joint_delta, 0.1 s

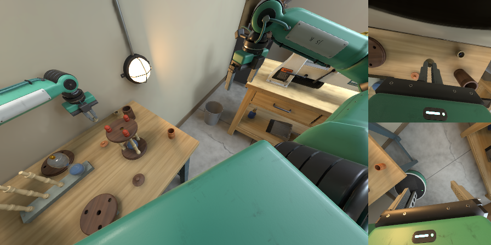R joints 149 83 -127 122 -73 105 -141, 408 -436 280, 0 0 -100, 0 -100 0, 110. L joints 92 32 -97 81 89 -83 74, 696 184 101, 6 3 -100, 41 -91 0, 11. Torso joints 599. Base. Camera 122 -36 564, 56 -29 -78, -46 -89 0

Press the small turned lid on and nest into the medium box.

R501500501500501501500500 L495429504424504500495490 B500500500
